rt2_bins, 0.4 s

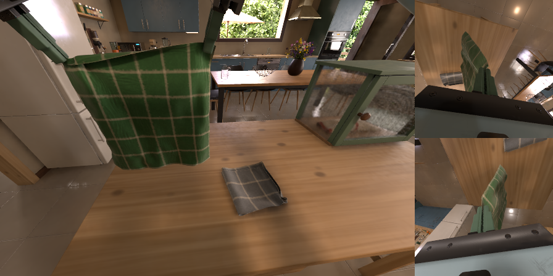R 597 -66 1207, 35 24 -91, -93 0 -36, 2. L 602 244 1192, 34 -22 -91, 94 -1 35, 2. Base. Head -8 35. Camera 235 -13 1214, 81 -11 -57, -14 -99 0

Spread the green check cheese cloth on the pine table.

0 134 127 108 132 136 129 253 133 130 102 131 134 129 255 128 128 128 128 128
